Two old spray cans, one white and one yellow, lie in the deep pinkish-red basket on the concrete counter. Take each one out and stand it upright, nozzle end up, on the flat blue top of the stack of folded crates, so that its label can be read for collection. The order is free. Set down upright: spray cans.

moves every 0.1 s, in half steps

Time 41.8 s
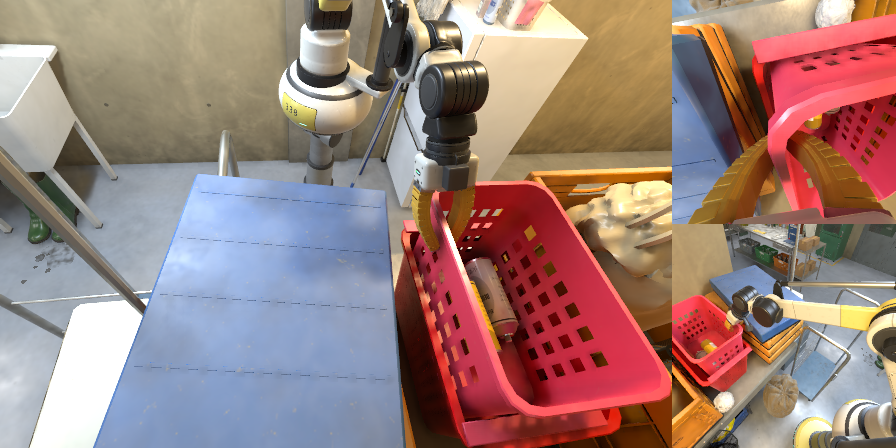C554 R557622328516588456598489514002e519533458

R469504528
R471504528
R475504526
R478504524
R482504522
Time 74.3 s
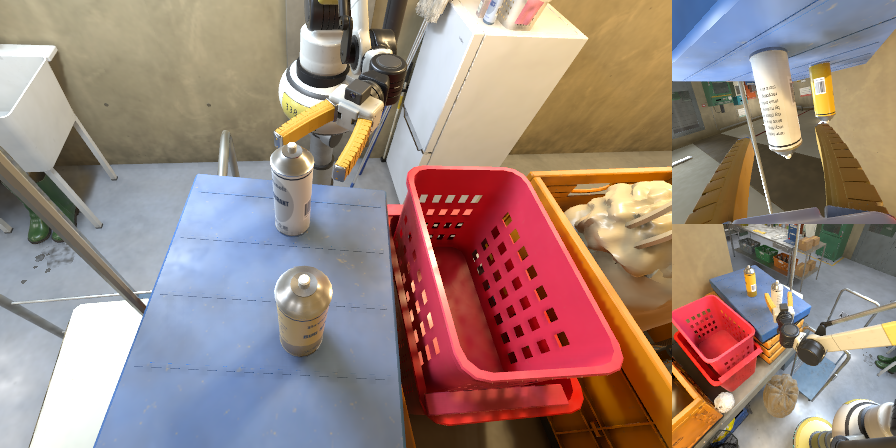C554 R499589344447504415585501447089e514521476

R528502531523486493495
R527504522527482491500
R525508514530482489490
R529510508532482489500
R535510503532480489494
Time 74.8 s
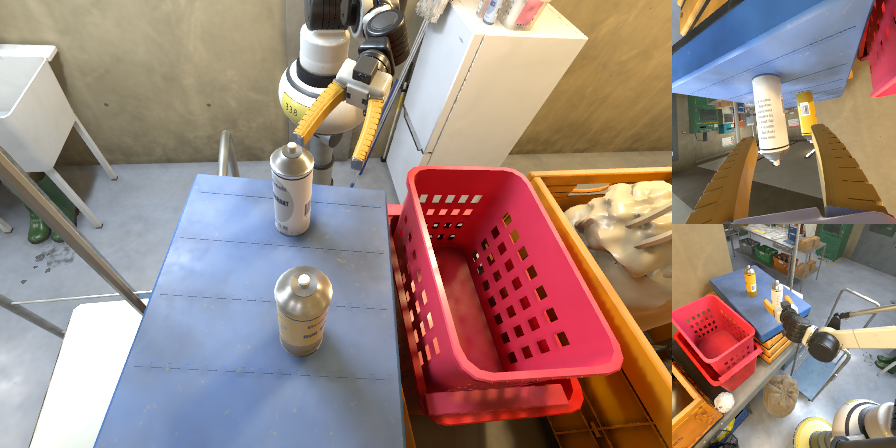C554 R506591349462531413592505462075e510515492

R540508500532480489500
R547508499532482489494
R552508497532482489500
R555510493532480489494
R555510493532480489500
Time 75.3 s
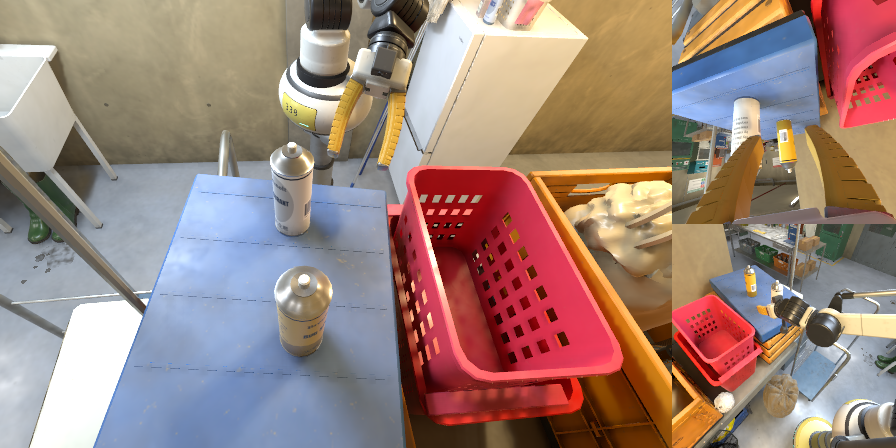C554 R519593348481559421598503479063e509514497

R555510493532478489494
R558510491532478489500
R559512489532478489497
R559516489531480487500
R558518491530480488500
